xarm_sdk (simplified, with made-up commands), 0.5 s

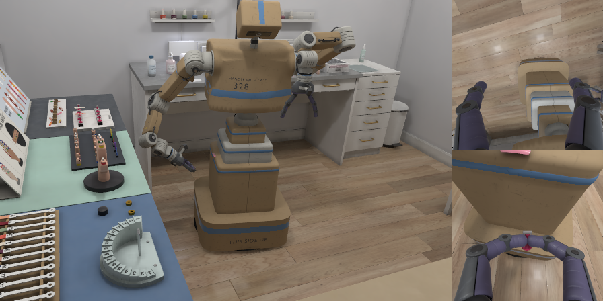R 65 -274 424, -14 76 -63, 98 17 0, 0, tips 0 -9 130, 0 7 130. L 385 136 846, 0 0 -100, 0 -100 0, 126, tips 0 75 146, 0 -74 147. Base. Camera 1880 -472 1412, -89 18 -43, 17 98 5
right.set_servo_cartesian([64.6, -273.8, 423.8, -179.7, -50.7, 99.8])
right.set_gripper_position(0)
right.move_thumb(0.0, -8.7, 129.6)
right.move_index(0.0, 6.5, 130.3)
left.set_servo_cartesian([385.3, 135.7, 846.4, -179.7, 0.0, -0.1])
left.set_gripper_position(850)
left.move_thumb(0.0, 74.6, 146.0)
left.move_index(0.0, -74.0, 146.6)
base.move(0.0, 0.0, 0.0)

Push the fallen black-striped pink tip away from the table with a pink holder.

right.set_servo_cartesian([62.7, -237.6, 497.0, -179.9, -73.1, 104.4])
right.move_thumb(0.0, -5.1, 127.6)
right.move_index(0.0, 1.3, 127.1)
left.set_servo_cartesian([385.2, 136.0, 846.4, -179.7, 0.0, -0.1])
